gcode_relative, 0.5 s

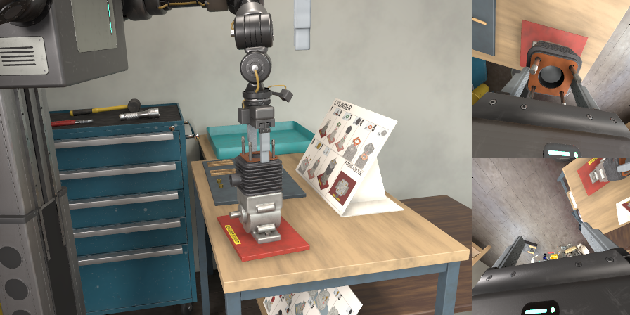R 585 -294 497, 0 0 -100, 0 100 0, 110. L 492 38 223, 0 0 -100, 39 -92 0, 80. Base. Camera 567 -980 518, -12 95 -29, 99 12 -4

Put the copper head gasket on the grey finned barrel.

T2 G91 G1 X-0.2 Y-0.2 Z-0.1 A0.0 B0.0 C0.0 S109.5
